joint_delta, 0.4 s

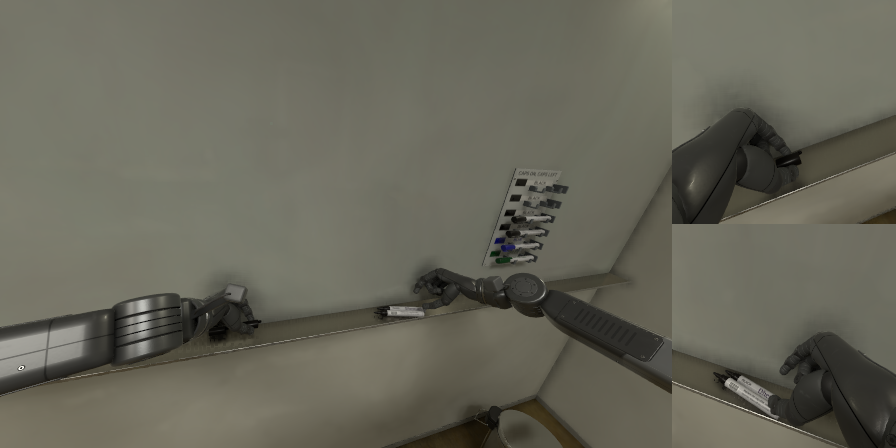R joints 111 79 -100 85 134 -29 -16, 625 -421 856, 31 52 -80, 93 -1 36, 17, tips 15 24 124, 15 70 126, 6 43 74, -10 40 66, -21 39 60. L joints 118 33 -105 103 50 -45 98, 631 15 852, 17 -45 -87, -98 0 -19, 5, tips 16 -32 125, 15 -60 126, 7 -44 67, -10 -41 59, -21 -40 54. Torso joints 123. Base. Head -17 6. Camera 225 -29 1232, 89 -29 -35, -28 -96 8

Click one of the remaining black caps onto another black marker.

R548467468497402435646494t500504500i500494499m500500500r500500499l501500500 L500500500500500499501495t501493498i501507498m500500500r500500500l500500500 B500500500
